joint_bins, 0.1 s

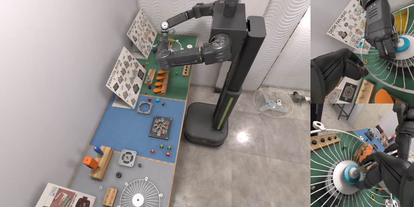R joints 47 51 -65 83 107 -66 -83, 470 -222 133, 0 5 -100, -14 99 5, 47, tips 8 10 104, 20 70 106, 5 70 105, -8 34 55, -18 33 50. L joints 72 5 -101 81 41 -51 59, 514 -129 159, 1 0 -100, -81 59 -1, 2, tips 13 -30 104, 13 -51 105, 6 -38 52, -8 -36 47, -18 -35 43. Torso joints 861. Base. Camera 158 982 1127, 22 -53 -82, -96 -25 -9

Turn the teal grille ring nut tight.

124 133 128 138 127 132 132 167 128 128 128 128 128 128 128 128 128 128 128 128 128 128 128 128 128 128 128 128 128 128 0 128 128 128 128 128 128 128 128 129 128 128 128 128 128 128 128 128 128 128
